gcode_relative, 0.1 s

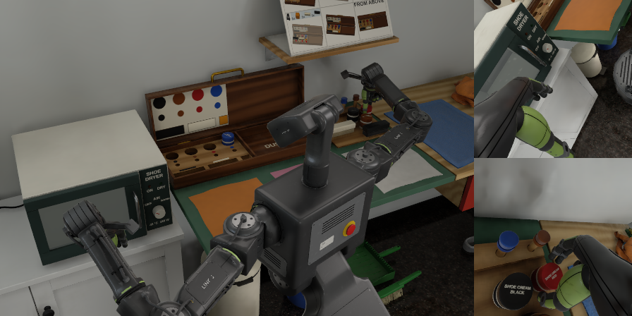R 410 -726 53, -1 -1 -100, 50 -87 0, 57, tips 15 11 124, 24 82 125, 6 83 125, -10 41 66, -21 39 59. L 235 472 123, -6 6 -100, -70 71 9, 96, tips 15 12 123, 21 -106 124, 4 -106 125, -13 -107 122, -28 -104 102. Base. Camera -673 814 1056, 64 -52 -57, -63 -78 0

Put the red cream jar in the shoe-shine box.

T1 G91 G1 X0.0 Y0.0 Z0.0 A0.0 B0.0 C0.0 S50.3
T1 M100 (thumb) -0.1 5.1 0.0
T1 M100 (index) 0.0 -4.3 0.0
T1 M100 (middle) 0.0 -5.2 0.2
